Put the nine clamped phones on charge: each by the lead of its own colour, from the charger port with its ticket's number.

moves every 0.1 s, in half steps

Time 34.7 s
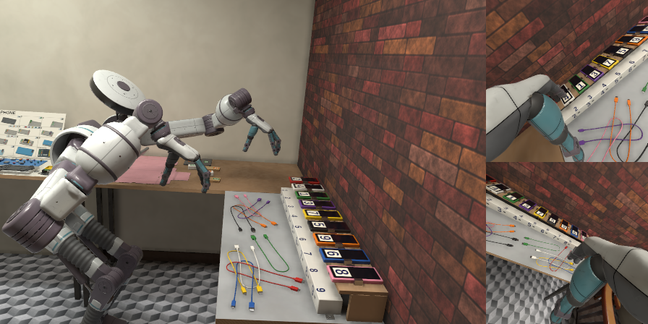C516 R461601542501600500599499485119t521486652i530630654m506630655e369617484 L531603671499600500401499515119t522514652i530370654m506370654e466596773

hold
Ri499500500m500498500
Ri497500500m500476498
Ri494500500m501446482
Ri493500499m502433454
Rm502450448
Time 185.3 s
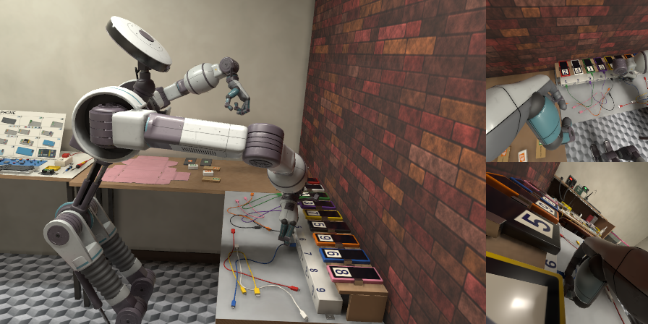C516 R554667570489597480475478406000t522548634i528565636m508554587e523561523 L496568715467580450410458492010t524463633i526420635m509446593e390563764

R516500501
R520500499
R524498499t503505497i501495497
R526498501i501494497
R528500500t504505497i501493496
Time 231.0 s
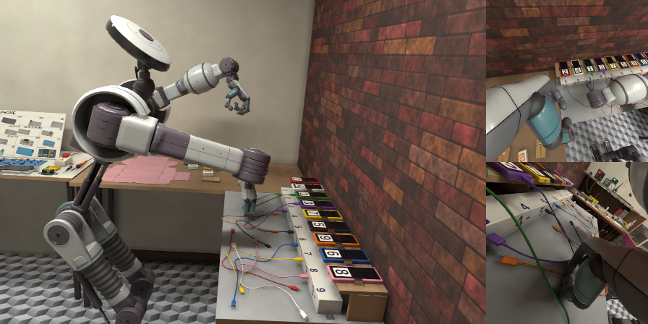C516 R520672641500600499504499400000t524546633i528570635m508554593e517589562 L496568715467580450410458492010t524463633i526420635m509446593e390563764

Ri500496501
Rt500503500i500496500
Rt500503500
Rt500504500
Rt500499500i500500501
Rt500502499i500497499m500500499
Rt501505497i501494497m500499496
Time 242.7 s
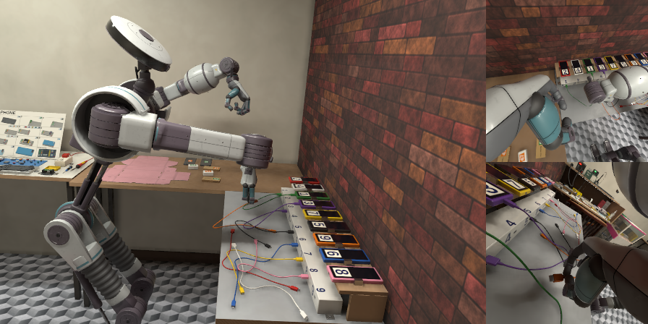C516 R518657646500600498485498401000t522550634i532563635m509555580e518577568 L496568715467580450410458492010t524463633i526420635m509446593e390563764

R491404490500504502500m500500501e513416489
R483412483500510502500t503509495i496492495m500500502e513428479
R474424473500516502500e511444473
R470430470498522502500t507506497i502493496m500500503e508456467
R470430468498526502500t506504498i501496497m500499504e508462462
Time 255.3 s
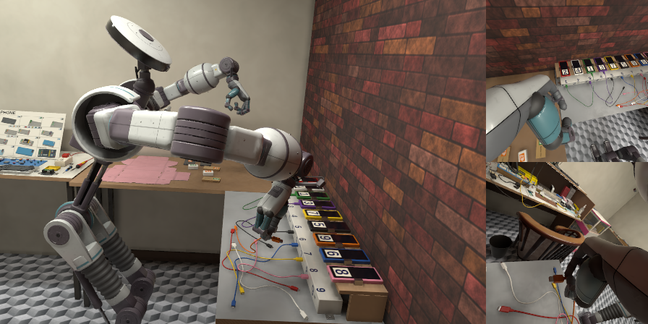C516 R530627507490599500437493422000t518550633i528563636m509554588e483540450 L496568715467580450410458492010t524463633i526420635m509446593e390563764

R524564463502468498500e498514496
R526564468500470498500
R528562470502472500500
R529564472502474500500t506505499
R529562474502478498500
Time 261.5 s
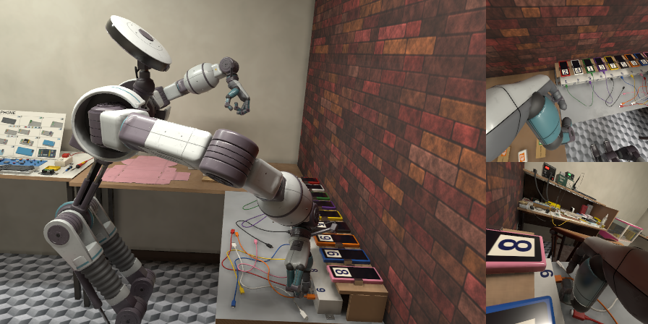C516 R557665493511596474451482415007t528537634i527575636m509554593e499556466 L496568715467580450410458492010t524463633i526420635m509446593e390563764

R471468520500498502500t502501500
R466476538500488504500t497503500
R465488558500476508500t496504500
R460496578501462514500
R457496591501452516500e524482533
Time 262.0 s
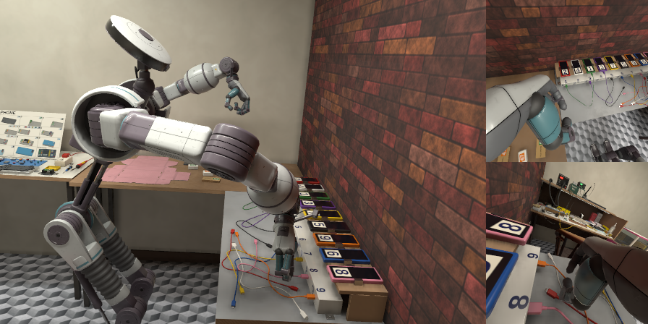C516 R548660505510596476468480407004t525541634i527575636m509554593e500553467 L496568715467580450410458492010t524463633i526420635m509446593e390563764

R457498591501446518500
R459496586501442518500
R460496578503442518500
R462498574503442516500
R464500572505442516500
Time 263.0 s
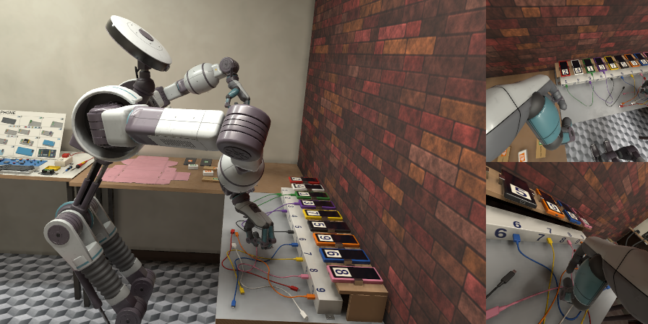C516 R526659550503599489576490435003t525541634i527575636m509554593e507543479 L496568715467580450410458492010t524463633i526420635m509446593e390563764

R466500572509442512500e491522480
R464500578511442511500e491526480
R465498584511442509500e498512492
R463498586510442507500e504500508
R462498582510450505500e511492519
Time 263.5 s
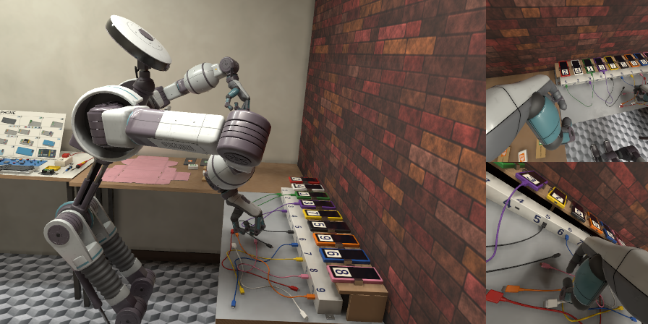C516 R515658572499600496599500484003t525541634i527575636m509554593e507546479 L496568715467580451410458492010t524463633i526420635m509446593e390563764

R466504576510458505500e513498525
R474510566508468506500e516504527
R479520553506478504500
R486530535506488502500
R493534516
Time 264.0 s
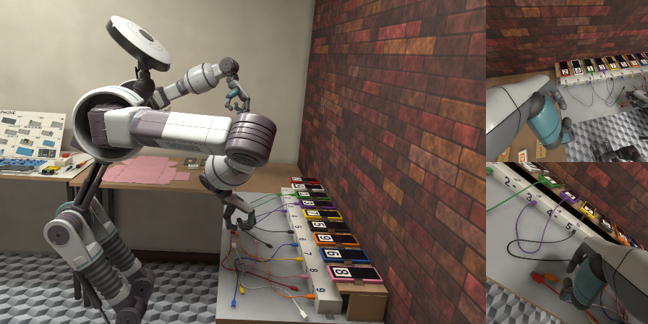C516 R509663586496600500600503507003t525541634i527575636m509554593e512549487 L496568715467580450410458492010t524463633i526420635m509446593e390563764

R498524504
hold
hold
hold
R499510510
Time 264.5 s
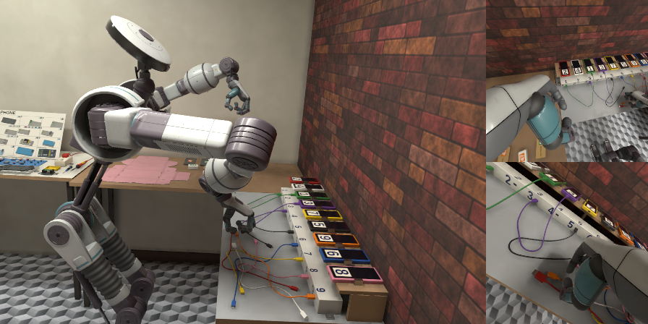C516 R509665586496600501600503506003t525541634i527575636m509554593e512552488 L496568715467580450410458492010t524463633i526420635m509446593e390563764

R499520516500502500500
R499524514
R498520508
R498518504
R500516500
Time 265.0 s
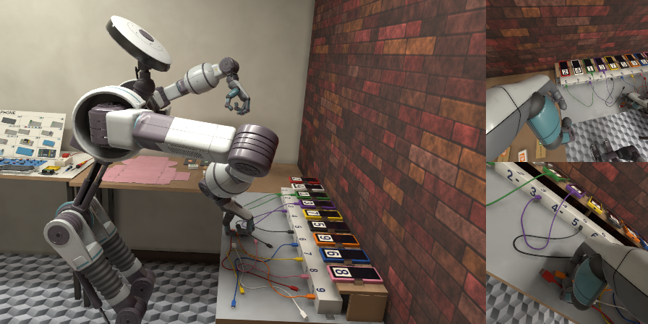C516 R508671589496600501600504506003t525541634i527575636m509554593e514557492 L496568715467580450410458492010t524463633i526420635m509446593e390563764

R500512498
R500504500
hold
hold
hold
R498498498t499502500i500497500
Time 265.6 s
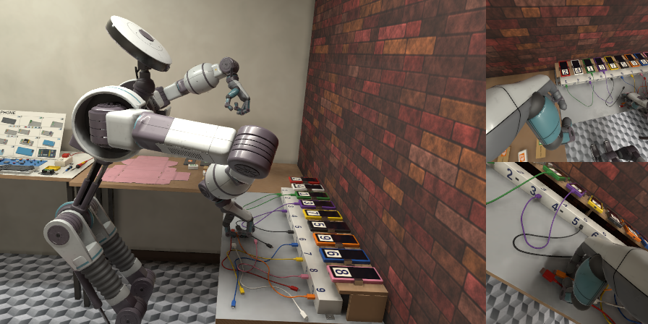C516 R508671589497600501600503505003t525541634i527575635m509554593e514558492 L496568715467580450410458492010t524463633i526420635m509446593e390563764

R498496498t499504500i500495500
Ri501495500
Rt500504500i500495500
Rt500504500i500495500
Rt500504500i500495500
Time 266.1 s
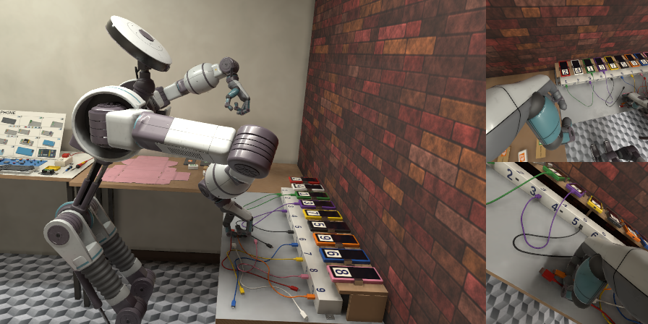C516 R508671589496600501600504506000t524547634i527568636m509554593e514558491 L496568715467580450410458492010t524463633i526420635m509446593e390563764

Rt500504500
Rt500500499i500499499
Rt502508495i502492495m500500498
Rt503517489i503484489m500499496
Rt504523485i505479485
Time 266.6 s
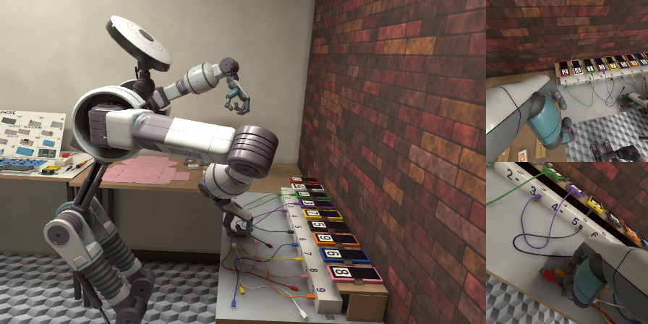C516 R508671589496600501600504506000t524548633i529566635m509554590e514558491 L496568715467580450410458492010t524463633i526420635m509446593e390563764

Rt504524485i504478485m500500496
Rt504522487i504480487m500500496
R500498500t504520488i504481488m500500496
R498488500t504521487i504481487m500500496
R496476498m500500496e500476502
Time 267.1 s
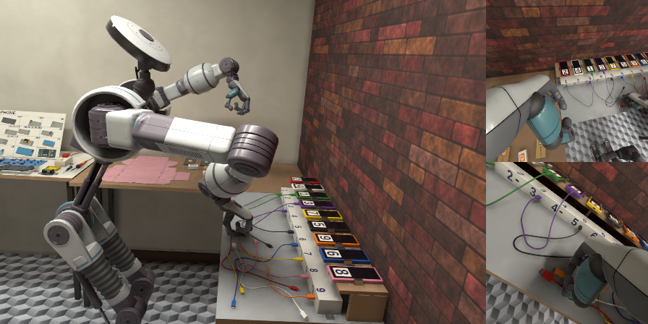C516 R508669589496600501600504506000t524548634i528565636m509554584e514557491 L496568715467580450410458492010t524463633i526420635m509446593e390563764

R498464498500502500500e498470500
R502454498498508500500m500500496
R511446485498524500500
R524440469498540500500t504522486i504479486m500501498
R536446458496550502500t505524485i505478484m500502499
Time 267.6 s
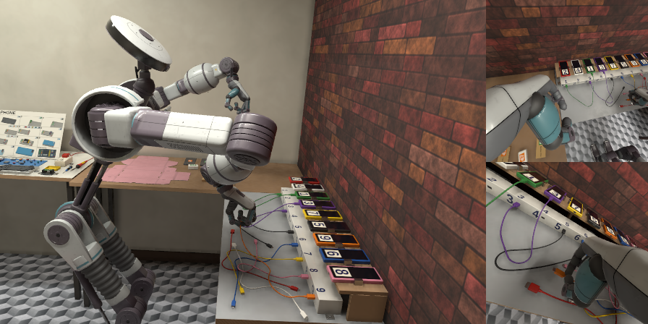C516 R510657585497600501599503489000t524548634i528565636m509554580e513549489 L496568715467580450410458492010t524463633i526420635m509446593e390563764

R539458452494556502500m500502499e493480488
R539468452494558502500e496486494
R538472456494558500500e498494496
R536476456494558500500e498500494
R536478456494558500500e498500494
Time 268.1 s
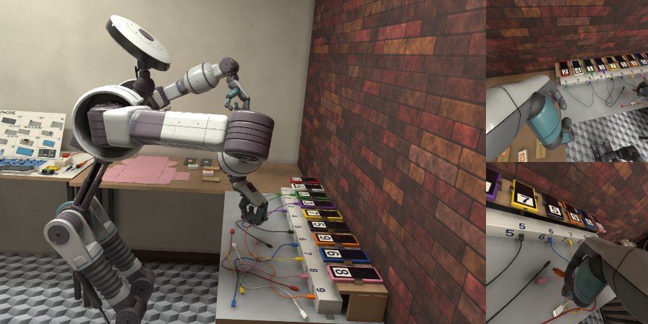C516 R521647572494600500577504436000t524548634i528565636m509556579e511546485 L496568715467580450410458492010t524463633i526420635m509446593e390563764

R536482456494558502500e500498498
R538486456494556502500
R540490456492556502500e502488506
R541490454492558500500e503470512
R541494454494558500500e500484504
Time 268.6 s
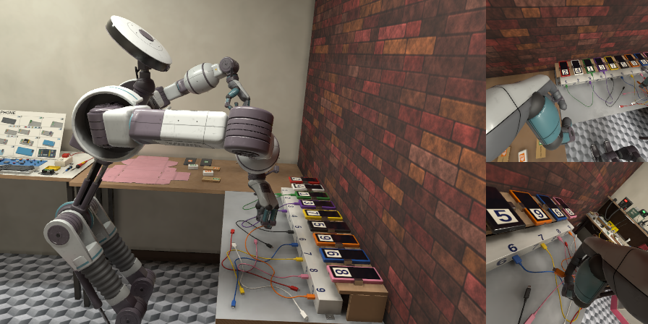C516 R532644560492600499533501406000t524549634i528565636m509556579e510543485 L496568715467580451410458492010t524463633i526420635m509446593e390563764

R543498452494556502500e498500496
R545502449494552502500e500488504
R550500455494546500500e503478510
R546502465494536500500e505494510
R543502474496528500500e504506508
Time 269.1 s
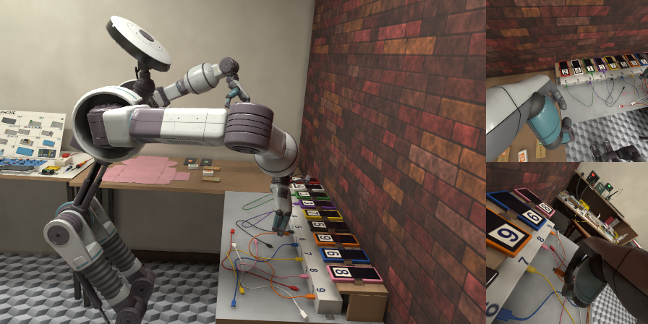C516 R544644548489599498491497400000t524549634i528565636m509556579e510541485 L496568715467580451410458492010t524463633i526420635m509446593e390563764

R541504480498518500500e504506508
R543504484498510500500
R545506487
R546506493
R542506498
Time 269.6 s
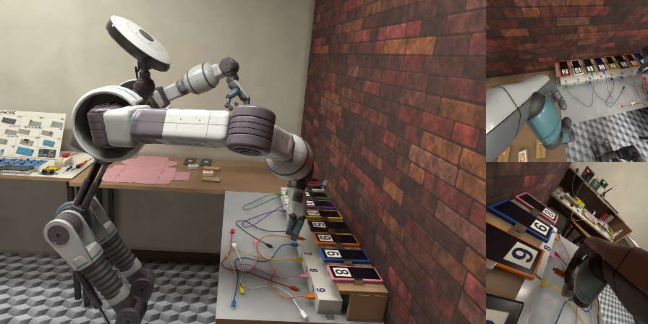C516 R556646545489599498484496401000t524549634i528565636m509556579e512543488 L496568715467580451410458492010t524463633i526420635m509446593e390563764

R534504500
R520502501
hold
hold
hold
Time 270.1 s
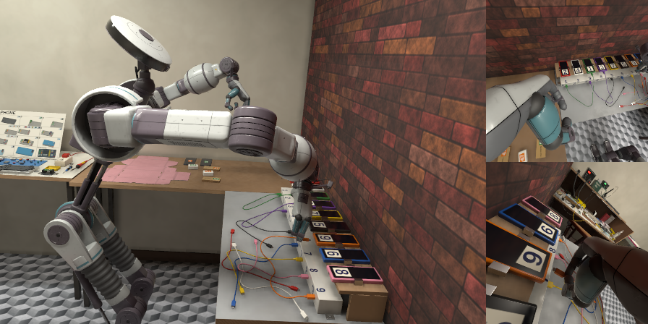C516 R560646545489599498484496401000t524549634i528565636m509556579e513544490 L496568715467580451410458492010t524463633i526420635m509446593e390563764

R502498498506496498500
R506498496510492495500
R506498494514486495500
R504500494516484495500
R504500494514486493500
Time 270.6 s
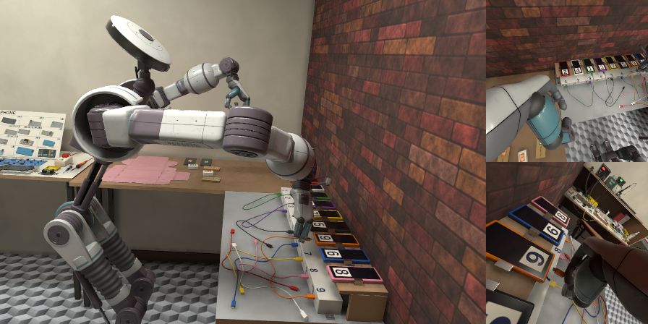C516 R561646544493599507494507400000t524549634i528565636m509556579e509543483 L496568715467580450410458492010t524463633i526420635m509446593e390563764

R506500496510488495500
R508500498506492498500
R508500500504498498500
R508500500
R508500498
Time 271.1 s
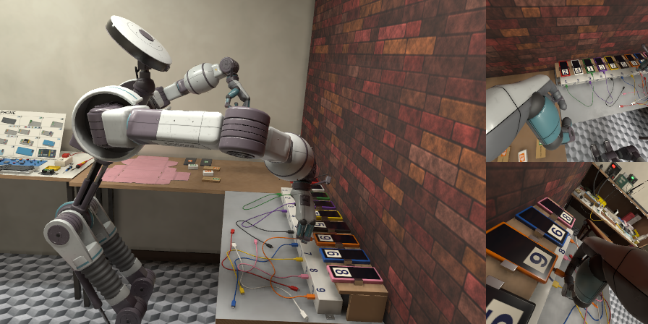C516 R563646544494599511499511401000t523549634i528565636m509556579e507543480 L496568715467580450410458492010t524463633i526420635m509446593e390563764

R512500499
R518500499500500500500
R522500499
R524498501
R522498501
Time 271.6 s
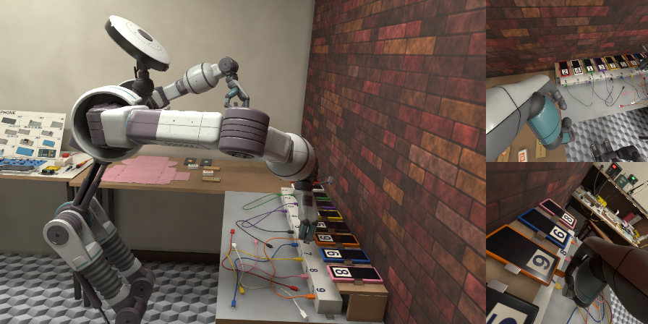C516 R565646544494599511499511401000t522549634i528566636m509556579e508544481 L496568715467580451410458492010t524463633i526420635m509446593e390563764

R516500501t506524484i506477483
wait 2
R514500501t505522486i505479485m500500501
R510500501t503511492i502491492m500499506
R506500500t502497498i500504497m500498510
R504500500t502492500i499509499m500500508
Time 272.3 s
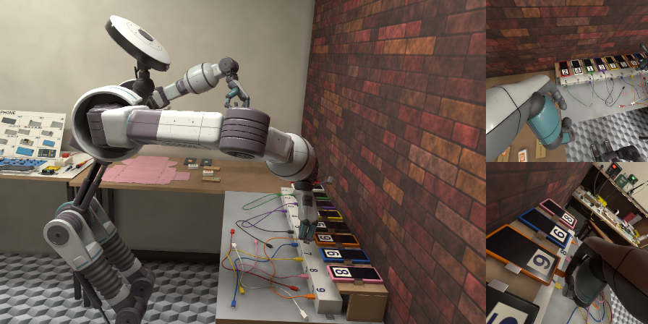C516 R565646544494599512499511401000t522549634i528566636m509555582e508544481 L496568715467580450410458492010t524463633i526420635m509446593e390563764

R500498500t502491500i499510500m500500504
R494498500t501492501i498509502m500500503e500492502
R490494499t500497500i499503501m500500505
R488486499i500499500
R482474495t500501500
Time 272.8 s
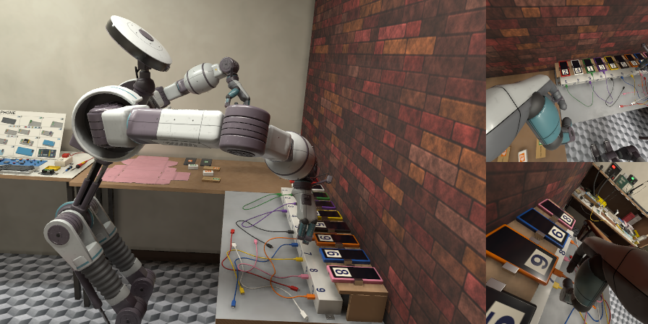C516 R564645544494599511499511401005t524540633i526577636m509554591e507542480 L496568715467580450410458492010t524463633i526420635m509446593e390563764

R472466498500496500500
R461478512500482498500t500501500
R454500529500468494500
R452512539498454492500
R452516543497446490500e498486502
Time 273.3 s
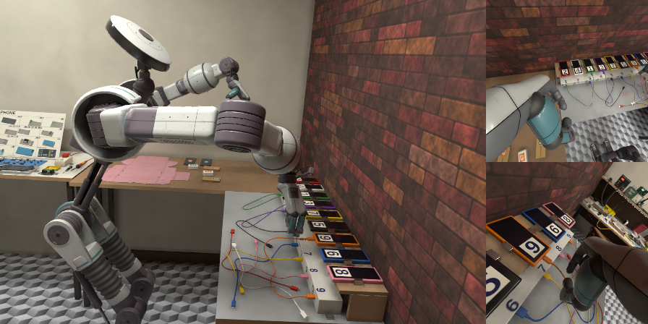C516 R553641548496599509522510403004t524541633i527575635m509555593e504538476 L496568715467580450410458492010t524463633i526420635m509446593e390563764

R454516543497442490500e498486502
R456516540497440490500
R458516536496440492500
R460512536496440492500
R460514536498440492500
